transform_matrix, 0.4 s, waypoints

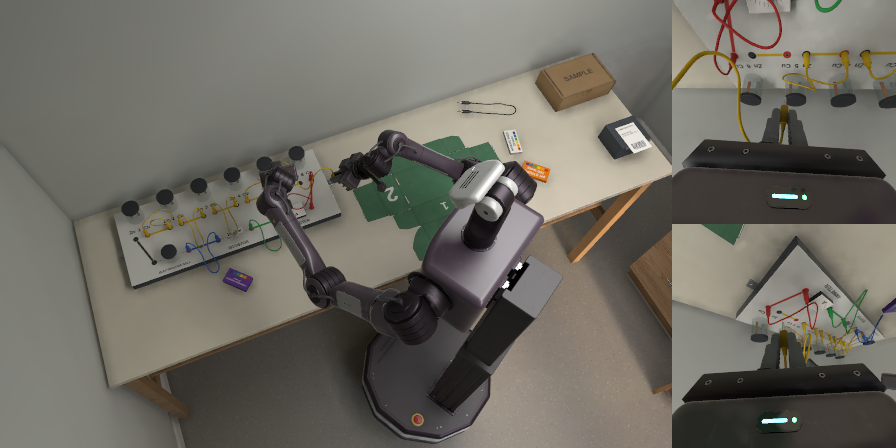R 563 -107 1043, 62 17 -77, -26 97 0, 11. L 721 -4 1044, 51 -39 -77, 61 80 0, 11. Base. Camera -43 648 2612, 28 -35 -89, -78 -62 0
right matrix: -0.741 -0.261 0.618 0.563 -0.201 0.965 0.167 -0.107 -0.640 0.000 -0.768 1.043; gripper: 0.011
left matrix: -0.612 0.606 0.508 0.721 0.466 0.795 -0.387 -0.004 -0.638 0.000 -0.770 1.044; gripper: 0.011
base: 0.000 0.000 0.000

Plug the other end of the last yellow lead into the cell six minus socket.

right matrix: -0.740 -0.261 0.620 0.560 -0.202 0.965 0.166 -0.106 -0.642 -0.002 -0.767 1.045; gripper: 0.006
left matrix: -0.605 0.606 0.516 0.719 0.466 0.795 -0.389 -0.002 -0.646 0.005 -0.763 1.045; gripper: 0.000
base: 0.014 -0.008 0.000
